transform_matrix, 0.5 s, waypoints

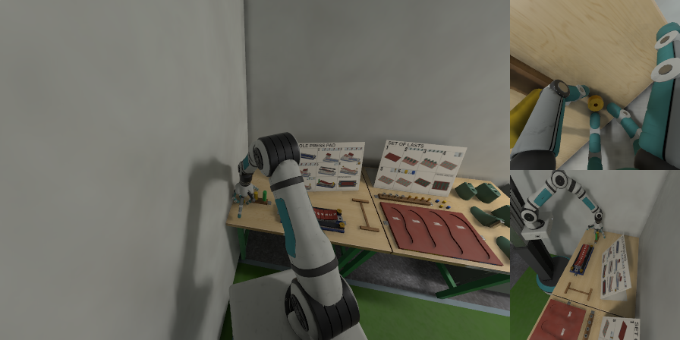R 619 100 817, -2 11 -99, 62 78 8, 41, tips 0 -28 147, 111 -36 130, 17 23 147, -17 23 147, -111 -36 129. Base. Camera 23 169 1634, 70 -16 -69, -23 -97 0
matrix: -0.781 0.624 -0.016 0.619 0.619 0.777 0.115 0.100 0.084 0.080 -0.993 0.817; gripper: 0.041; thumb: 0.000 -0.028 0.147; index: 0.111 -0.036 0.130; middle: 0.017 0.023 0.147; ring: -0.017 0.023 0.147; little: -0.111 -0.036 0.129
base: 0.000 0.000 0.000

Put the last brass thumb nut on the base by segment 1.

matrix: -0.781 0.625 -0.015 0.619 0.619 0.776 0.117 0.100 0.085 0.082 -0.993 0.816; gripper: 0.021; thumb: 0.000 -0.018 0.147; index: 0.113 -0.037 0.129; middle: 0.009 0.013 0.147; ring: -0.010 0.014 0.147; little: -0.113 -0.036 0.129
